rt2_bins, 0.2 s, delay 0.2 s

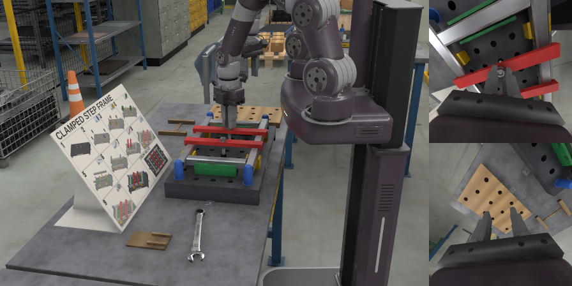R 233 -384 180, 0 0 -100, 75 67 0, 42. L 315 -71 104, 0 0 -100, -73 69 0, 16. Base. Camera 316 1304 643, 3 -91 -40, -100 -2 -3

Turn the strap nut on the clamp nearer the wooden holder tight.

0 128 128 128 128 128 128 142 128 128 128 128 128 46 232 128 128 128
